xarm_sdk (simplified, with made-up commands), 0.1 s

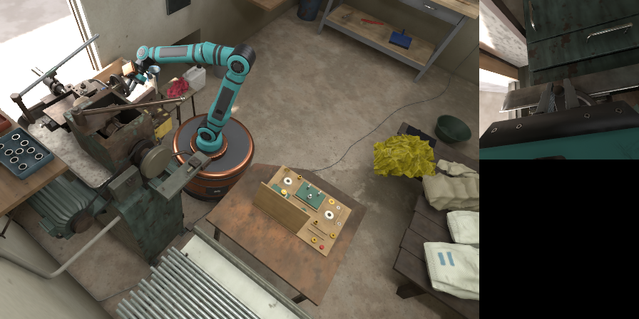R 344 -372 910, 76 0 -65, 1 100 1, 19. Base. Camera 1039 720 2077, -52 -25 -82, -58 80 13
arm.set_servo_cartesian([343.7, -372.0, 910.5, 179.5, 49.8, 179.2])
arm.set_gripper_position(146)
base.move(0.0, 0.0, 0.0)

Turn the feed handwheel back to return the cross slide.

arm.set_servo_cartesian([342.7, -370.7, 911.3, 179.5, 49.8, 179.2])
arm.set_gripper_position(293)
base.move(-0.1, 0.1, 0.0)
